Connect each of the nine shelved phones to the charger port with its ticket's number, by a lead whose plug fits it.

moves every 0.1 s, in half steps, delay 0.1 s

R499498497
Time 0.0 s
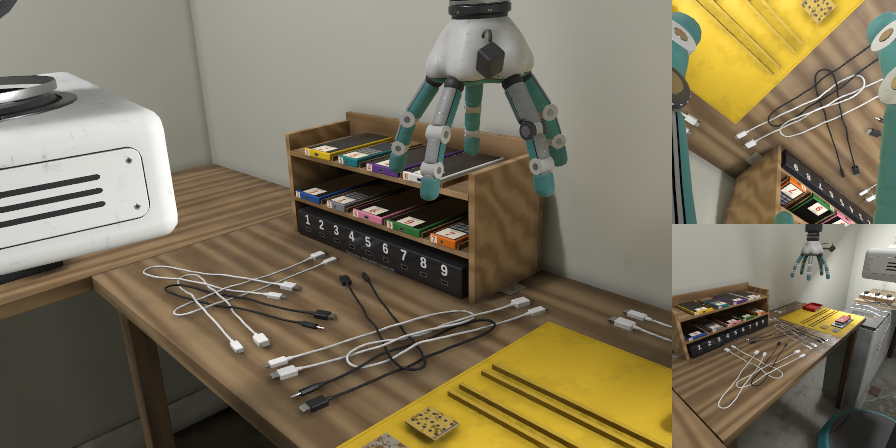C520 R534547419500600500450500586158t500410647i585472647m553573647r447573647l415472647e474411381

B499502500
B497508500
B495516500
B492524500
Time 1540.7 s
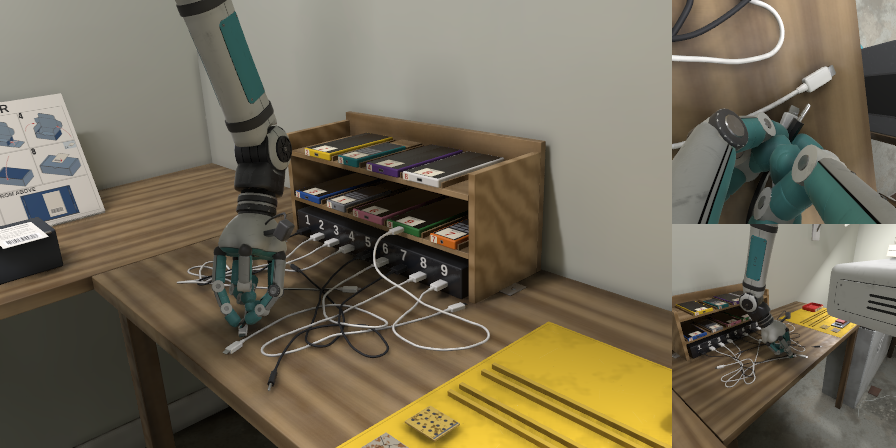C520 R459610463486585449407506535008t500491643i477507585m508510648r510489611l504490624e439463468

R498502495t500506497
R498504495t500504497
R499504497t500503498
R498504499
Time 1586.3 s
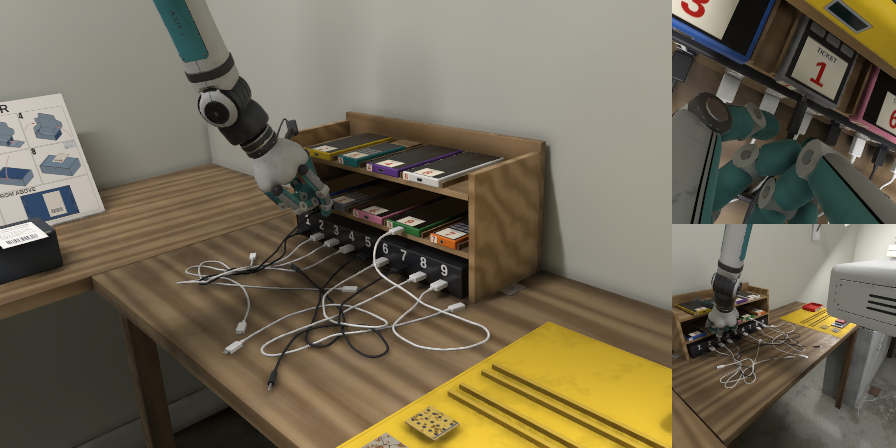C520 R484592526550584521527508404020t500481643i479507591m512516647r515501615l510491617e424450473

Rt500502502m499498500
hold
hold
Rt500502501m499498500
Rt500502501m498498500
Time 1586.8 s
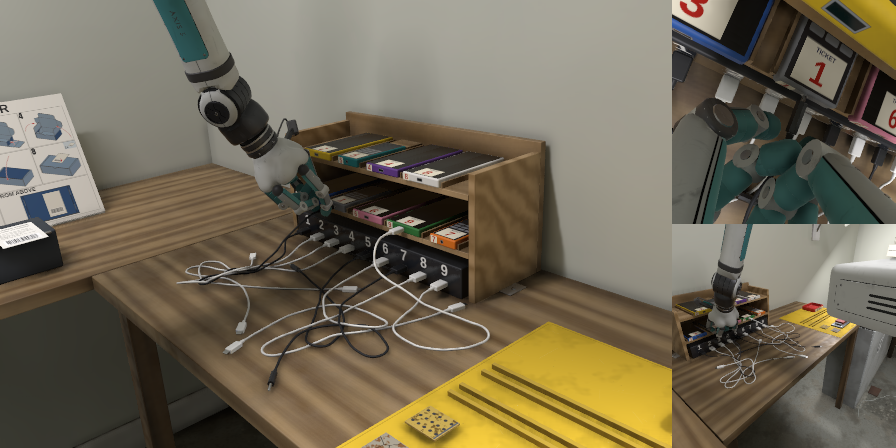C520 R484592526550584521527508404018t500483645i479507591m511515647r515501615l510491617e424450473

Rt500502501
Rt500502501m498498500
Rt500502501m499498500
Rt500503501m499498500
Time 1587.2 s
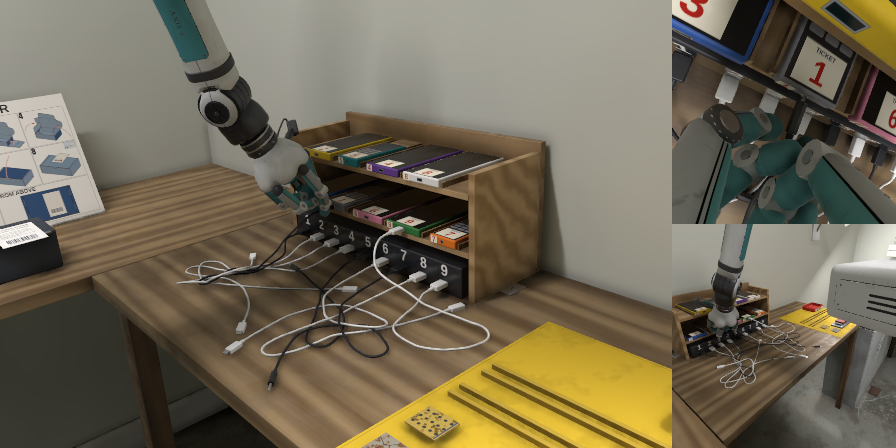C520 R484592526550584521527508404014t500485646i479507591m509512647r515501615l510491617e424450473

Rt500504500m499498500
Rt500506498m499498500
Rt500507497m498498500
R499498497500498500500t500507496m498498499
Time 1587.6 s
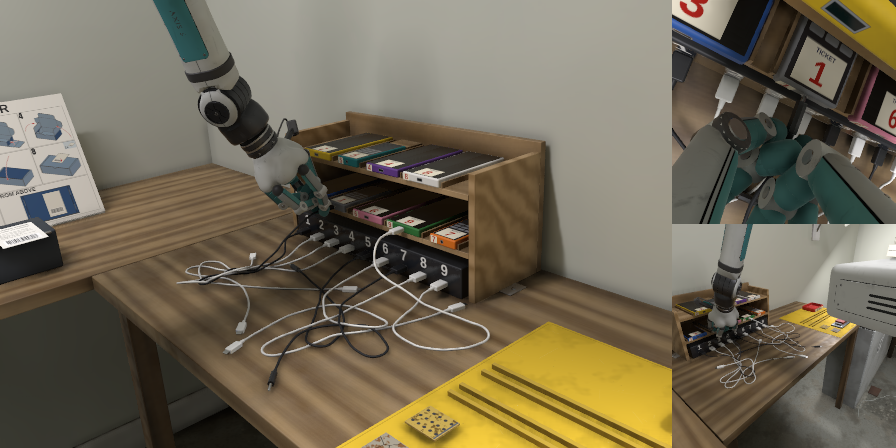C520 R484592526550584521527508404009t500490646i479507591m508511647r515501615l510491617e424450473

R499496497502492501500m498497499
R500496496503486502500t500507496m498497498
R498498495503490502500t500508495
hold
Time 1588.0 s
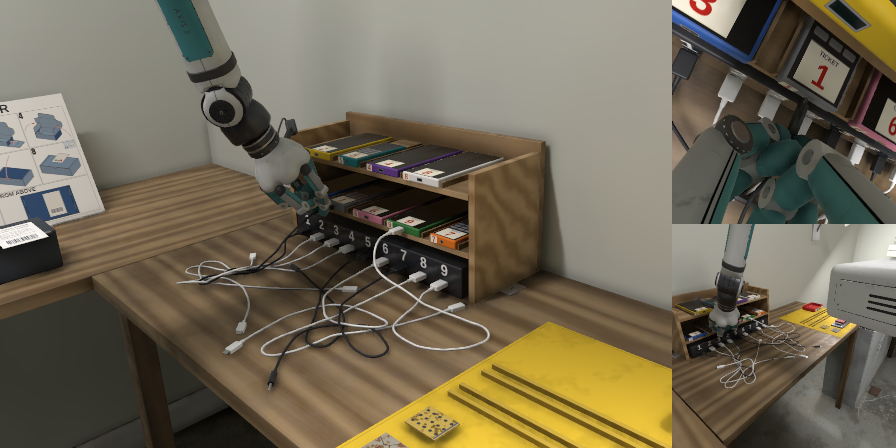C520 R484592526548584526533510406006t500494644i479507591m507510647r515502615l510491617e425449472

Rt500508496
Rt500506497l502504496
Rt500502499m499496499
Rt500498500
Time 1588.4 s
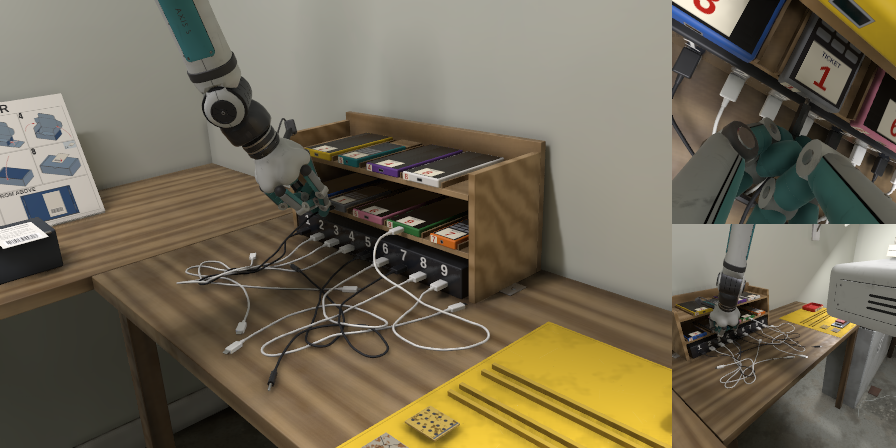C520 R484592526548584526533510406005t500496643i479507591m507511647r515502615l509492617e425449472

Rt500496501l502504496
Rt500496501
Rt500497501
Rt500499500
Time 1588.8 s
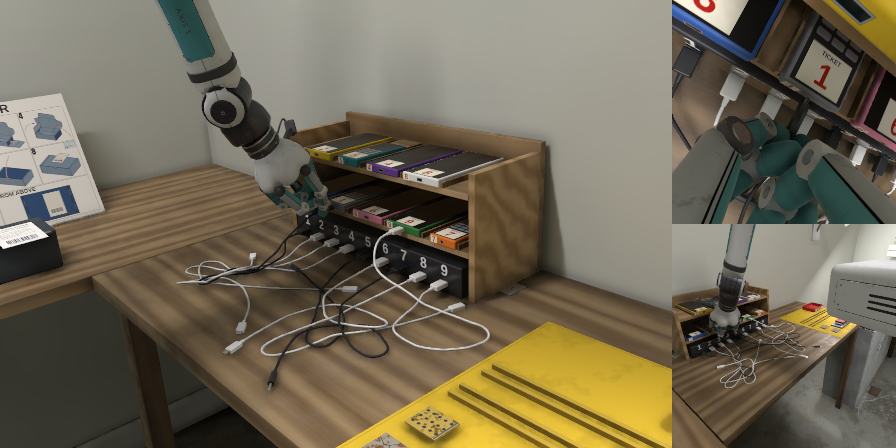C520 R484592526548584526533510406007t500492644i479507591m507509647r515502615l509492617e425449472

Rt500503498m499497499
Rt500504498
Rt500506497
Rt500507496m499497499
Rt500508496
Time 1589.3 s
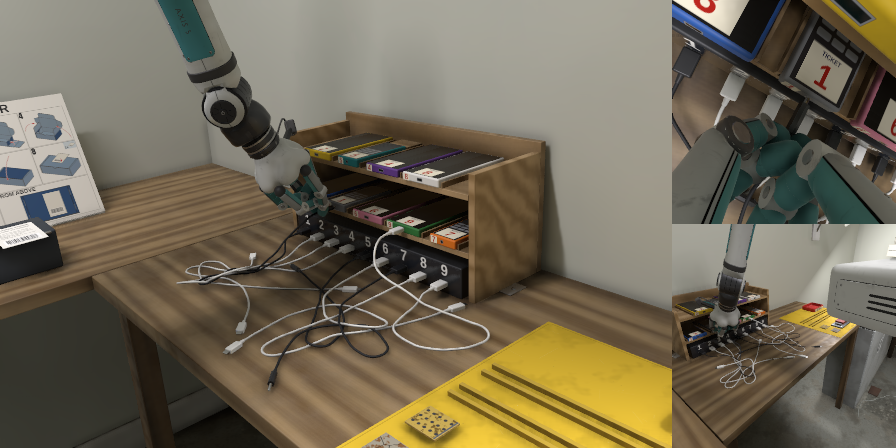C520 R484592526548584526533510406005t500494643i479507591m506508647r515502615l509492617e425449472

hold
Rt500506496
Rt500504499r496485484l507513483
Rt500504498
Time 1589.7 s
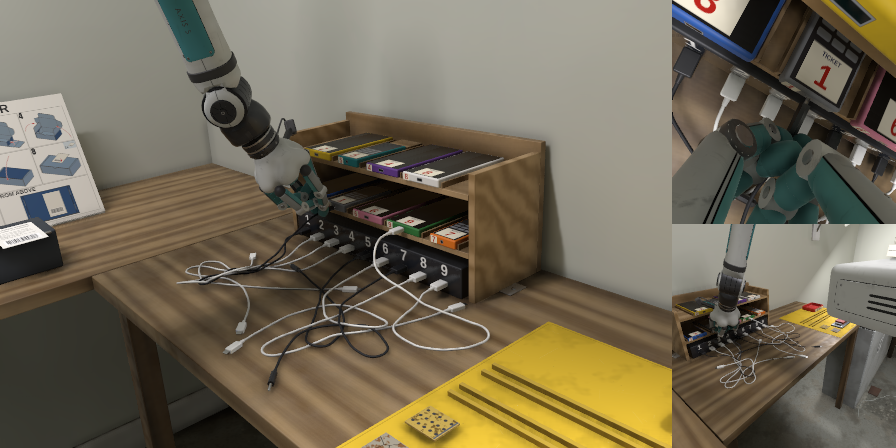C520 R484592526548584526533510406004t500497642i479507591m507509648r515502615l509492617e425449472

hold
Rt500502497r497485484
hold
Rt500501497
hold
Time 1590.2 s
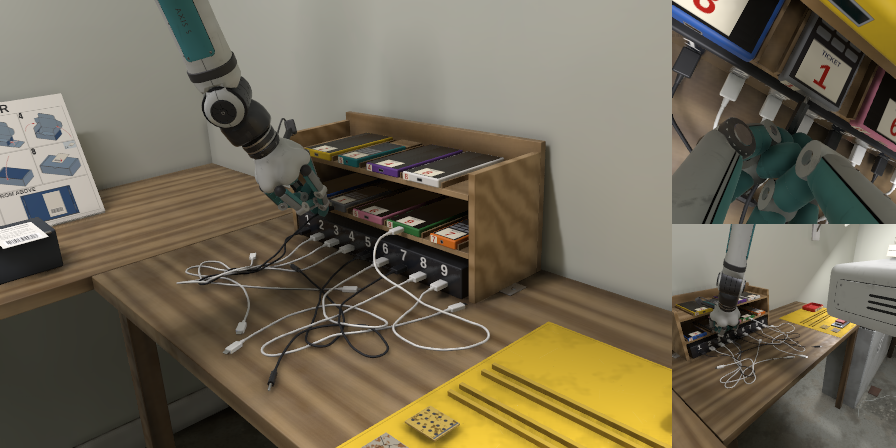C520 R484592526548584526533510406003t500496641i479507590m507508648r515501614l509493616e425449472

Rt500491502m506508500
Rt500482503m506509501
Rt500482503m505509500
Rt500483502m505509500
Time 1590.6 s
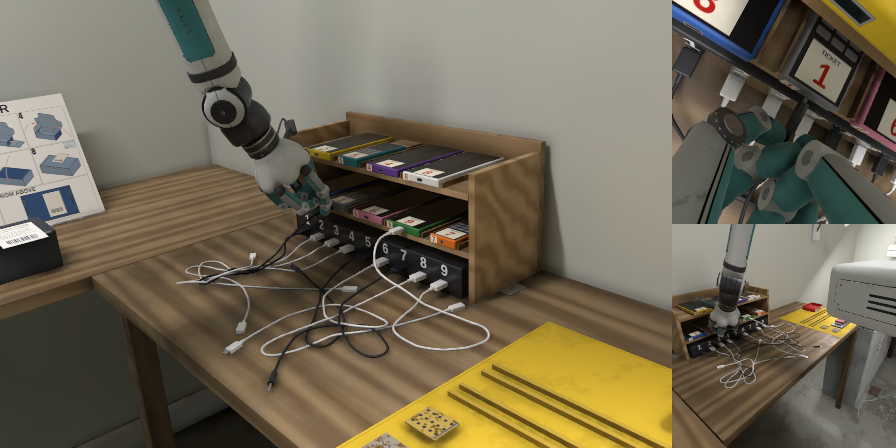C520 R484592526548584526533510406019t500481643i479507590m511515648r515501614l509493616e425449472

Rt500483500m505509499
Rt500483500
Rt500484499m503504500
Rt500492498
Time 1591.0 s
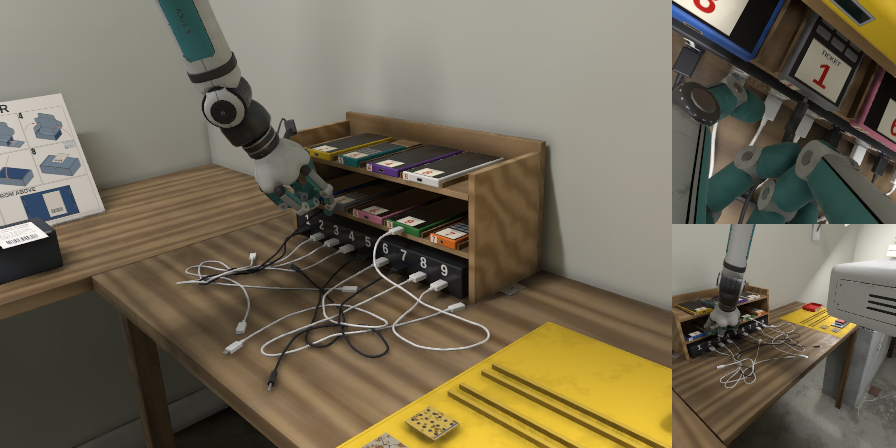C520 R484592526548584526533510406038t500461644i479507590m516523647r515501614l509493616e425449472

Rt500498497
Rt500502497
Rt500503497
Rt500504497
Rt500503497
Rt500488501m496494500
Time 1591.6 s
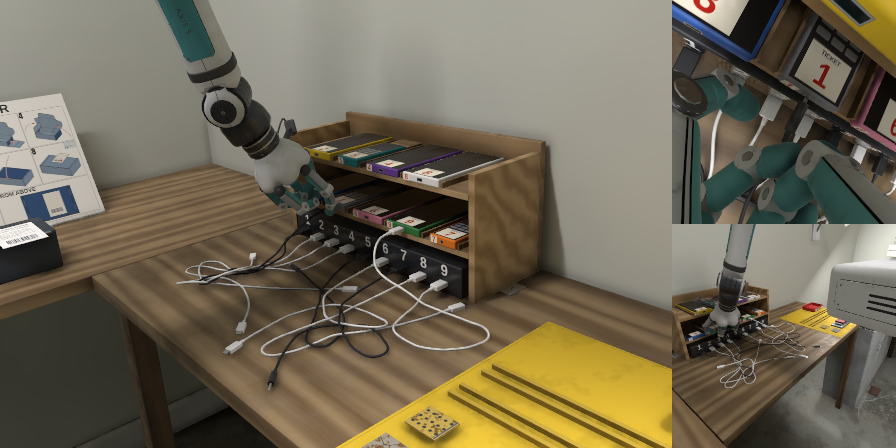C520 R484592526548584526533510406038t500462639i479507590m516523647r515501614l509493616e425449472

Rt500509498
Rt500525496
hold
Rt500516498
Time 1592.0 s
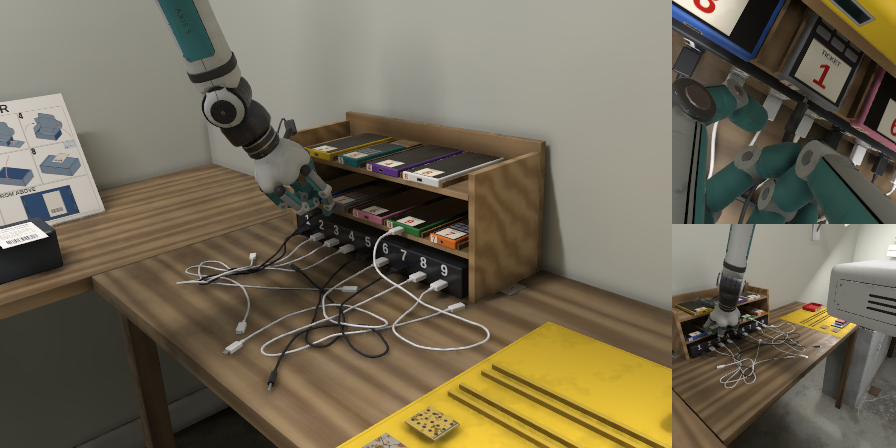C520 R484592526548584526533510406025t500475637i479507590m513518647r515501614l509493616e425449472

Rm499499500
Rt500501501
Rt500500501
hold
Rt500500501
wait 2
Rt500483502m505507500
hold
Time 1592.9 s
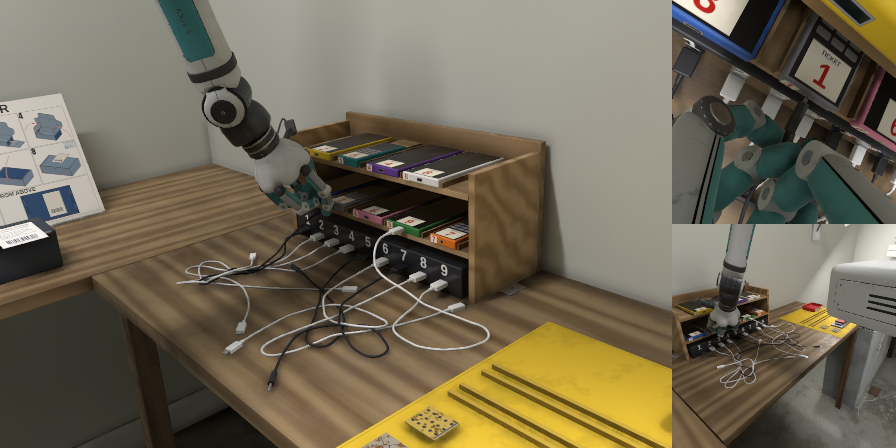C520 R484592526548584526533510406018t500485637i479507590m512516647r515501614l509493616e425449472

Rt500482502
Rt500489500
Rt500494500
hold
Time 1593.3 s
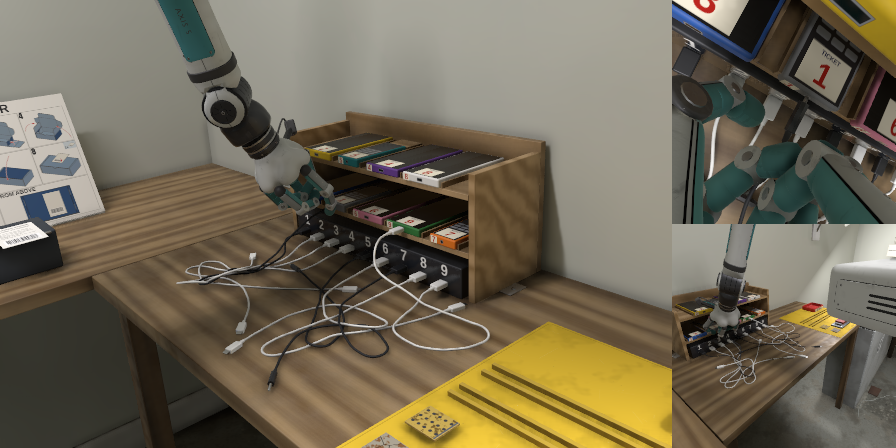C520 R484592526548584526533510406036t500464639i479507590m517523647r515501614l509493616e425449472

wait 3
Rt500501500m495493500
Rt500522498
hold
hold
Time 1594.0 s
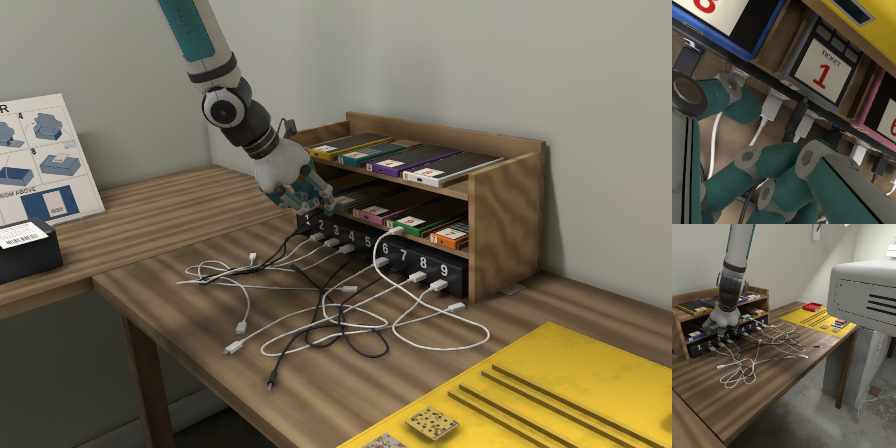C520 R484592526548584526533510406027t500473639i479507590m513518647r515501614l509493616e425449472

Rt500505501
hold
Rt500499502
Rt500499502
hold
Rt500499502
hold
Rt500499502
Rt500488502m505507500
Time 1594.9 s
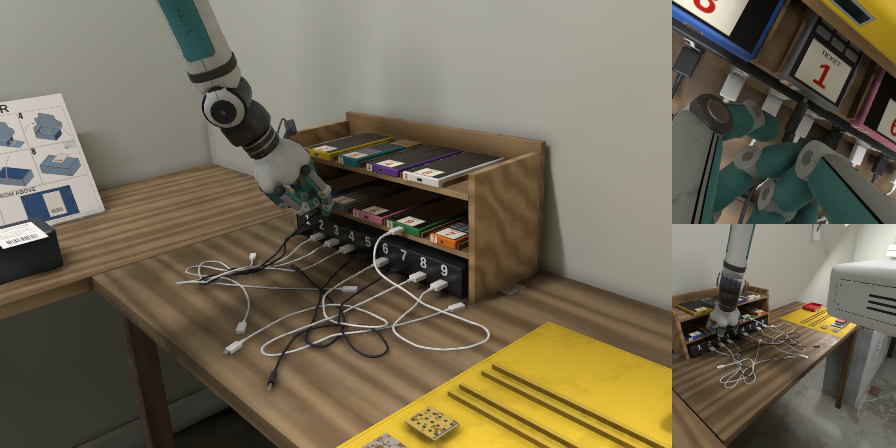C520 R484592526548584526533510406020t500481642i479507590m512516647r515501614l509493616e425449472

Rt500479502
Rt500478502
Rt500484501
hold
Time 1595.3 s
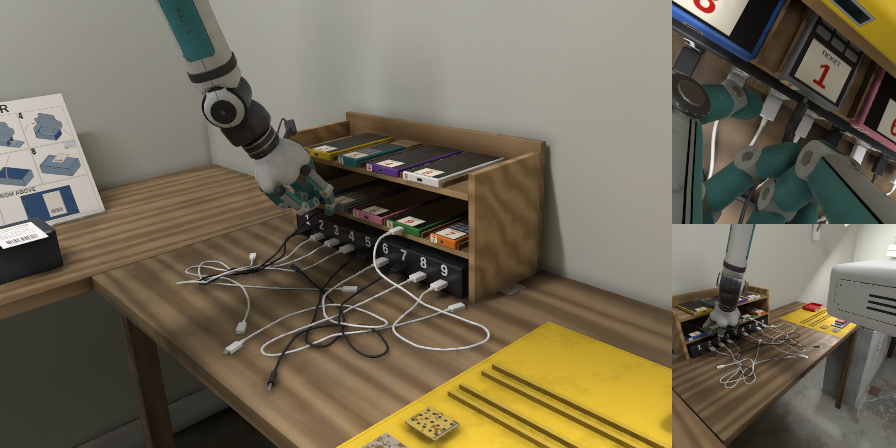C520 R484592526548584526533510406039t500460644i479507590m516523647r515501614l509493616e425449472

Rt500495501
hold
Rt500498501
Rt500498501
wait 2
Rt500505500m495493500
Rt500523500
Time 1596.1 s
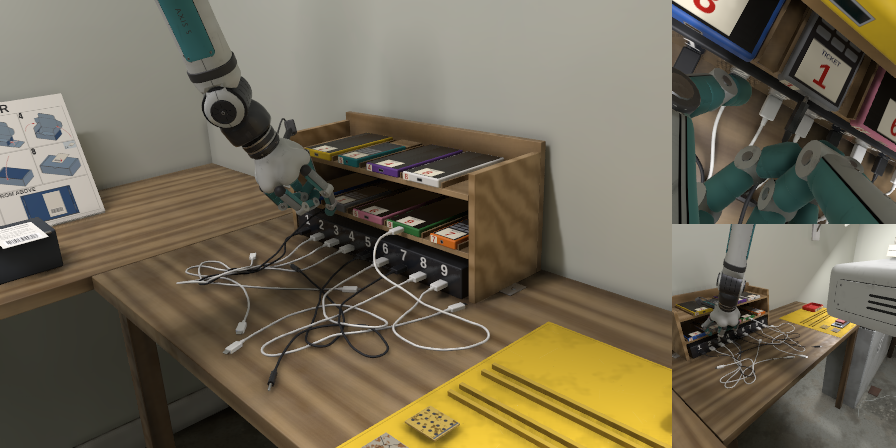C520 R484592526548584526533510406045t500452646i479507590m517523647r515501614l509493616e425449472

Rt500523500
hold
hold
hold
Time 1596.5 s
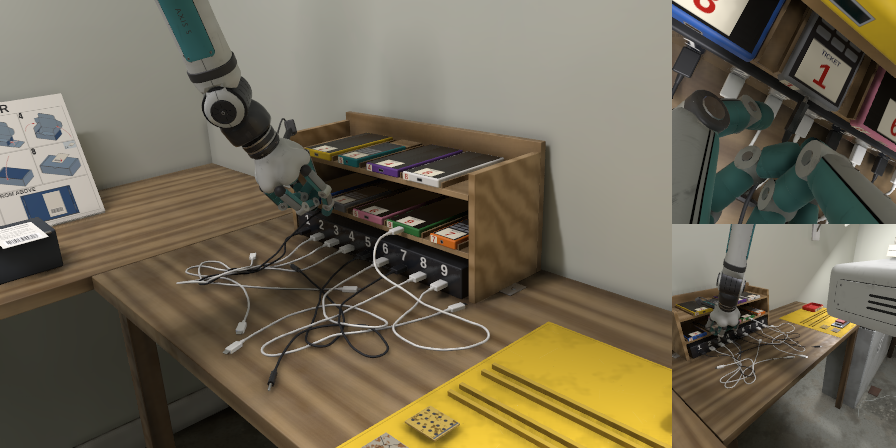C520 R484592526548584526533510406023t500476646i479507590m512516647r515501614l509493616e425449472

Rt500501500
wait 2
R500502496505500503500
R501508494506500506500
R501506494504500505500
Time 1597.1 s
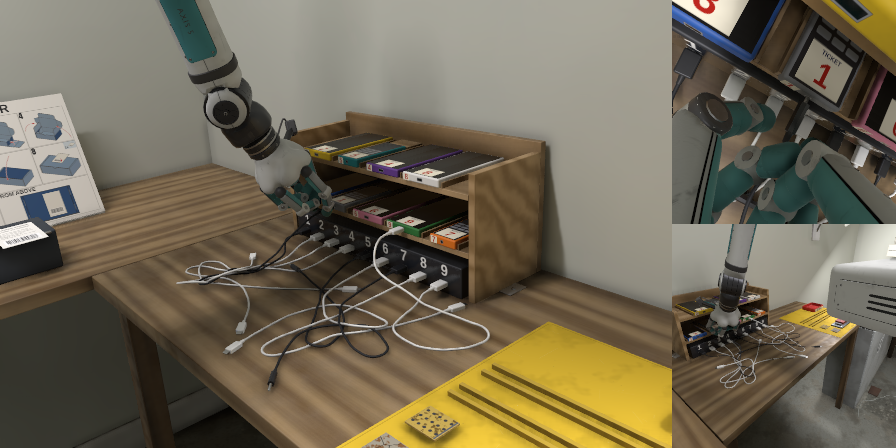C520 R484593526546584528533513406023t500476646i479507590m512516647r515501614l509493616e426449471

hold
hold
hold
Rt500513499m494492499
hold
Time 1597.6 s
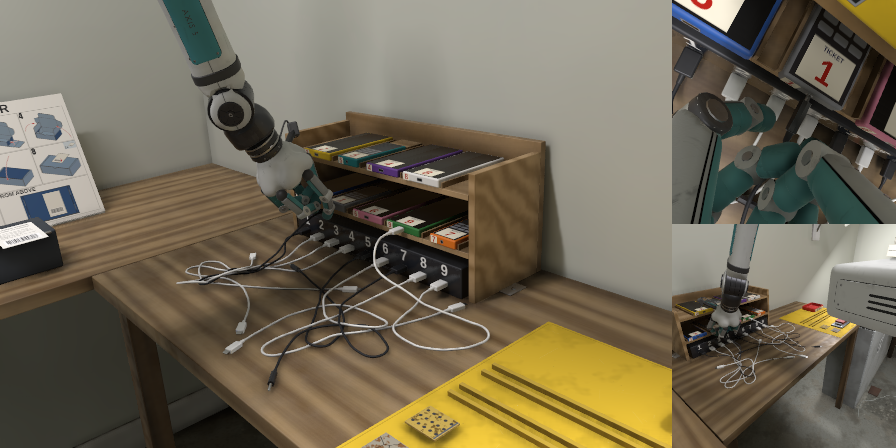C520 R484593526545585528533514407023t500477646i479507590m512516647r515501614l509493616e427450471

Rt500510500m495493500
Rt500503500
hold
hold
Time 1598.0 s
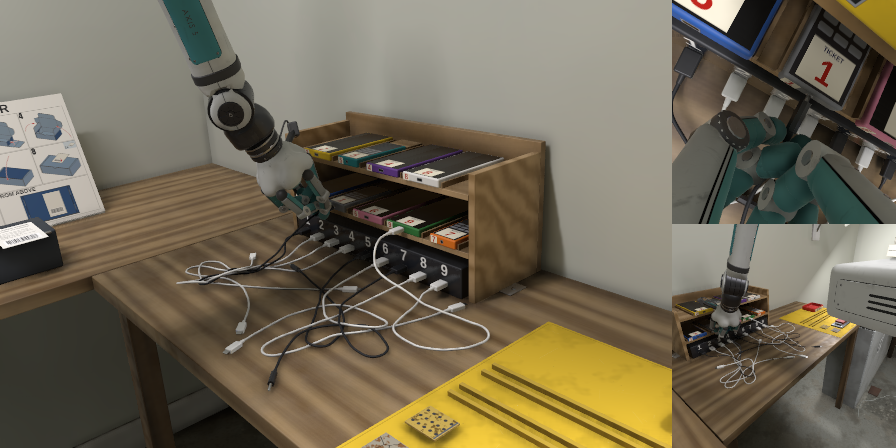C520 R484593526545585528533514407008t500489646i479507590m506509647r515501614l509493616e427450471

hold
hold
hold
R497498496
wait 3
Rt500502500m498498500
hold
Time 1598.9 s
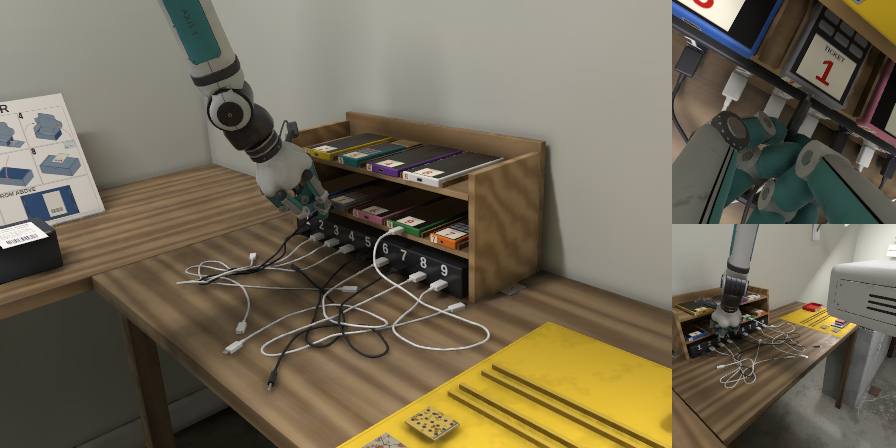C520 R484593526545585528533514407008t500489646i479507590m506508647r515501614l509493616e427450471

Rt500502500
Rt500504497l507513483
Rt500509492m498496497
Rm497495496
Rt500509493m496493495
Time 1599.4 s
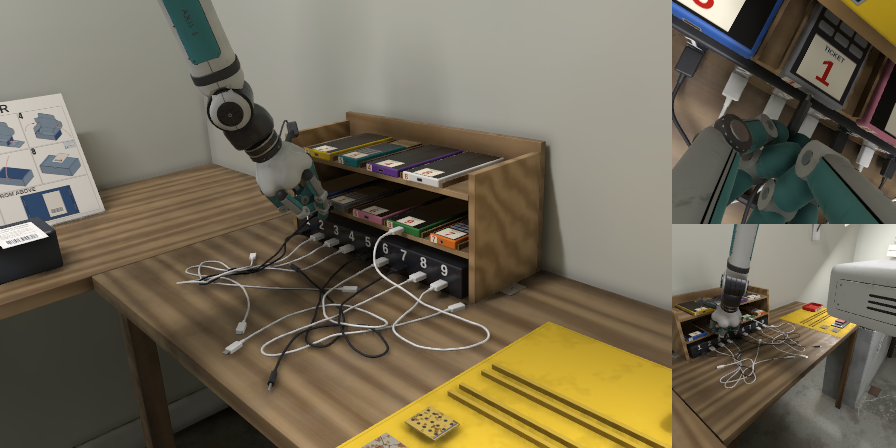C520 R484593526545585528533514407005t500493643i479507590m506509648r515501614l509493616e427450471

Rt500507493m495491494
Rt500506494m495489493
Rt500505495m495487493
Rt500506494m494486492
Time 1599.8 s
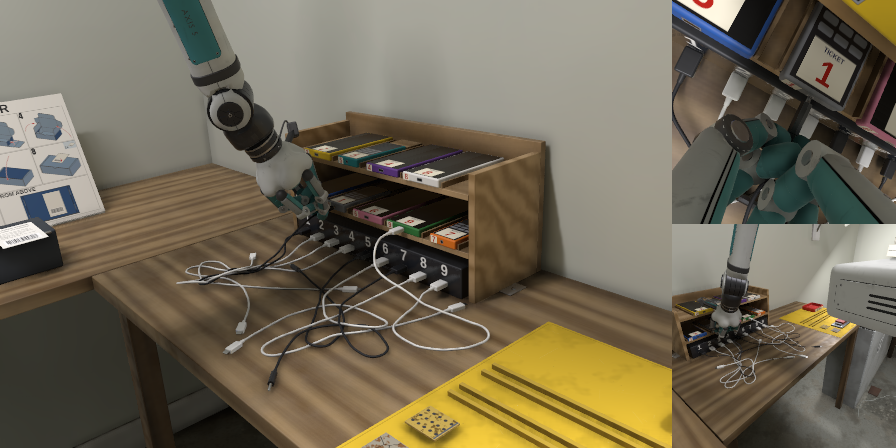C520 R484593526545585528533514407005t500493641i479507590m505508647r515501614l509493616e427450471

hold
hold
R501496498496502495500
R500498500488506493500
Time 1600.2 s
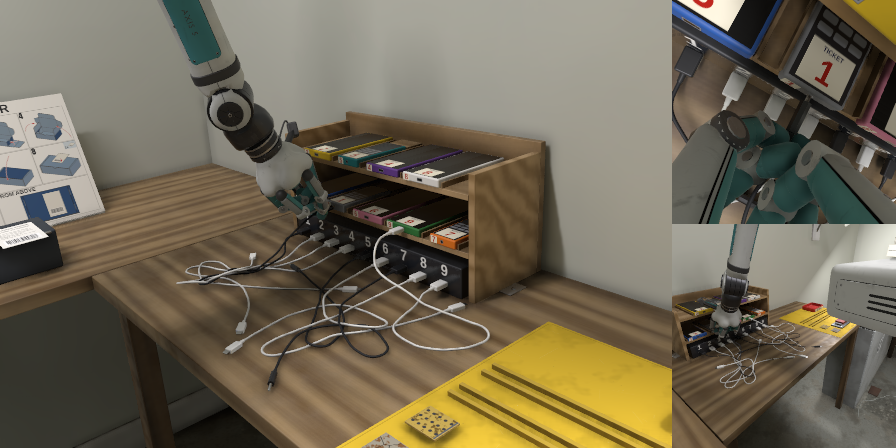C520 R484593526546584528533513406005t500492641i479507590m505506646r515501614l509493616e426450472

R499498502486506492500
R497498501486506492500
hold
R499498497497502501500
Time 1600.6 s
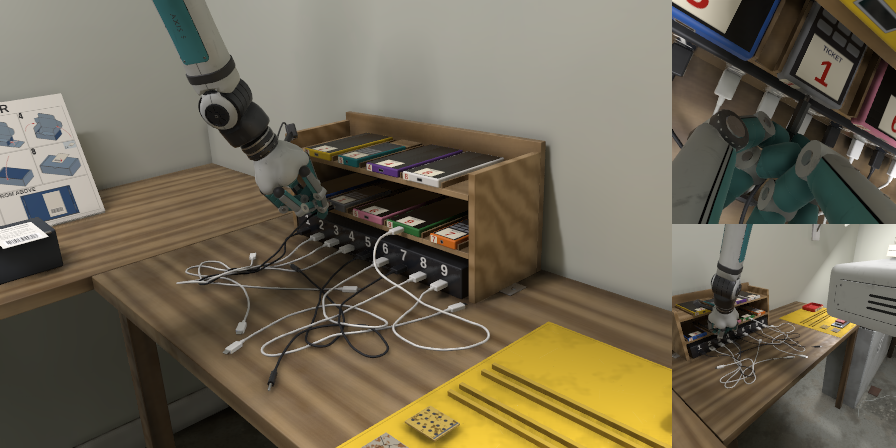C520 R484593526551584518529503404005t500492641i479507590m505506646r515501614l509493616e424451474

hold
hold
Rt500508501m497496497
Rt500514497m495493494
